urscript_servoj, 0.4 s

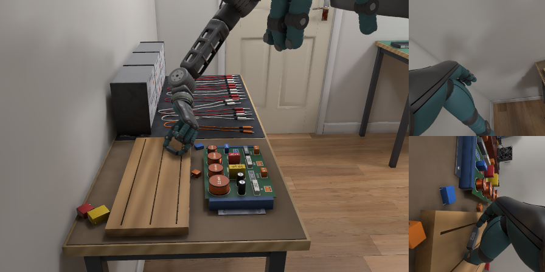R joints 4 65 -47 88 145 -35 -172, 413 -323 36, 68 23 -70, -31 95 0, 35, tips 15 12 125, 15 81 126, 6 43 74, -10 40 66. L joints 49 60 -30 135 58 -100 53, 449 242 459, 0 0 -100, -100 0 0, 96, tips 15 12 123, 21 -106 124, 4 -106 125, -13 -107 122. Torso joints 483. Base. Camera 702 497 514, -38 -81 -45, -90 43 -1
servoj([0.0634, 1.1367, -0.8289, 1.5368, 2.5236, -0.6110, -3.0035]) # right
rq_move(161) # right
set_thumb([0.015, 0.012, 0.125]) # right
set_index([0.015, 0.081, 0.126]) # right
set_middle([0.006, 0.043, 0.074]) # right
set_ring([-0.010, 0.040, 0.066]) # right
servoj([0.8501, 1.0475, -0.5162, 2.3625, 1.0189, -1.7497, 0.9314]) # left
rq_move(0) # left
set_thumb([0.015, 0.012, 0.123]) # left
set_index([0.021, -0.106, 0.124]) # left
set_middle([0.004, -0.106, 0.125]) # left
set_ring([-0.013, -0.107, 0.122]) # left
set_torso([0.483])
set_base([0.000, 0.000, 0.0000])

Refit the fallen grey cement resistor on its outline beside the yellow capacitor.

rq_move(191) # right
set_thumb([0.015, 0.020, 0.125]) # right
set_index([0.015, 0.074, 0.126]) # right
set_ring([-0.010, 0.041, 0.066]) # right
set_base([0.000, 0.000, 0.0002])
